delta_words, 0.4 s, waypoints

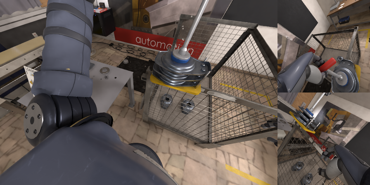R 465 352 78, -6 88 47, -11 -47 88, 30, tips 15 24 125, 24 69 125, 6 69 125, -10 40 66, -21 39 60. L 183 32 357, 0 100 0, -88 0 -48, 9, tips 17 -39 122, 22 -64 125, 4 -62 125, -10 -43 56, -22 -42 51. Base. Head 38 54. Camera 1357, 0 81 59, 100 0 0

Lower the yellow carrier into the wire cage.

R near 2 tipaway 0 close 1t500500500i500500500m500500500r500500500l500500500 L right 1 up 12 near 3 tipright 1 close 9t503470482i499519492m502516491r500501500l501501501 B519500522
